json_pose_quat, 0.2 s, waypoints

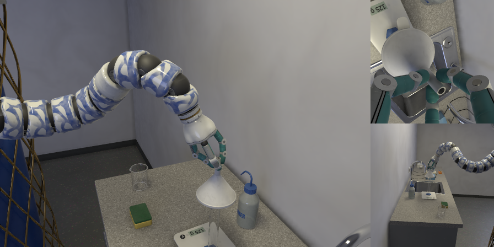R 804 66 351, 43 18 -88, 90 -10 42, 13, tips 0 -13 146, 13 7 146, -13 8 146. Camera 976 -593 758, -34 85 -40, 93 38 1
{"arm": {"position": [0.804, 0.066, 0.351], "rotation": [0.087, 0.707, 0.665, 0.225], "gripper": 0.013, "thumb": [0.000, -0.013, 0.146], "index": [0.013, 0.007, 0.146], "middle": [-0.013, 0.008, 0.146]}}

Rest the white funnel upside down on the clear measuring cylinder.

{"arm": {"position": [0.804, 0.066, 0.326], "rotation": [0.085, 0.707, 0.664, 0.227], "gripper": 0.000, "thumb": [-0.001, -0.009, 0.144], "index": [0.002, 0.005, 0.142], "middle": [0.001, 0.002, 0.139]}}
